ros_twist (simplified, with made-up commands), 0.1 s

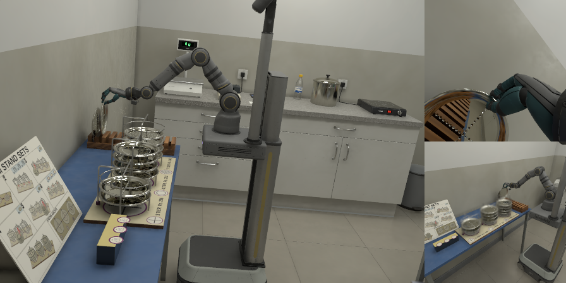R 676 33 1047, 69 0 -72, 72 0 69, 0, tips 13 32 104, 19 44 105, 3 45 104. Base. Camera 240 2097 1511, -5 -96 -29, -99 2 10

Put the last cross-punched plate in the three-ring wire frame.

twist: {linear: {x: -0.044, y: 0.110, z: 0.118}, angular: {x: -0.03, y: 0.18, z: 0.13}}
gripper: {position: 0.000}
thumb: {thumb_x: 0.000, thumb_y: 0.000, thumb_z: 0.000}
index: {index_x: 0.000, index_y: 0.000, index_z: 0.000}
middle: {middle_x: 0.000, middle_y: 0.000, middle_z: 0.000}
cmd_vel: {linear: {x: 0.000, y: 0.000}, angular: {z: 0.00}}
